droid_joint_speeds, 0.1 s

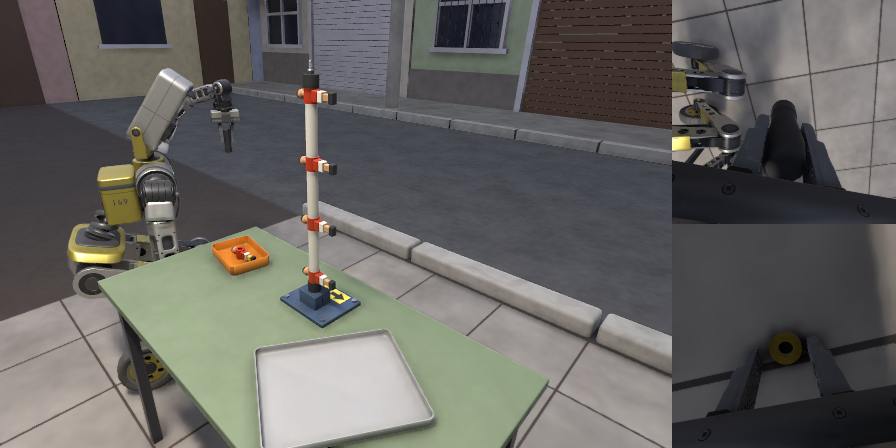R joints -6 20 -18 24 15 -13 -102, 120 -432 20, 7 -23 -97, -95 -32 0, 46. L joints 145 46 -109 100 -49 105 140, 356 213 836, 0 0 -100, 100 -5 0, 31. Torso joints 24. Base. Camera 46 -1545 1224, 39 83 -41, 91 -42 1

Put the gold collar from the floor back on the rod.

[0.62, -0.15, -1.49, -1.27, 2.67, 0.79, -1.38, 0.58, 0.00, -0.03, 0.00, -0.01, 0.00, 0.00, 0.01, 0.81, 0.000, 0.000, 0.000, 0.00]
